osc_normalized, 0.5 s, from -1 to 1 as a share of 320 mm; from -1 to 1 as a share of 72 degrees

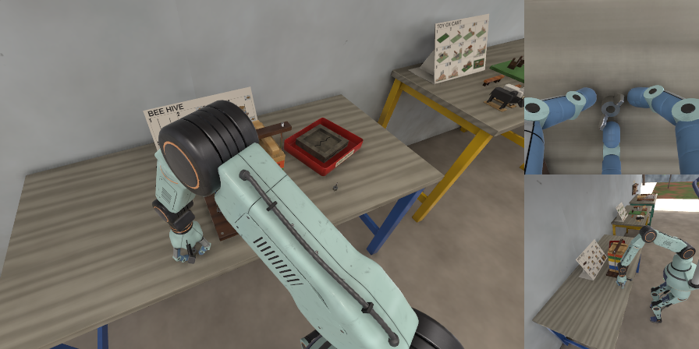R 474 153 755, 0 0 -100, 64 77 0, 35, tips 0 -25 147, 22 13 147, -22 12 146. Base. Camera 40 167 1521, 57 -37 -74, -54 -84 0

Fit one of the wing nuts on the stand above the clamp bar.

[0.000, 0.000, 0.003, 0.000, 0.000, 0.000, 0.71, 0.000, 0.029, 0.002, -0.027, -0.016, 0.000, 0.021, -0.013, 0.002, 0.000, 0.000, 0.000]
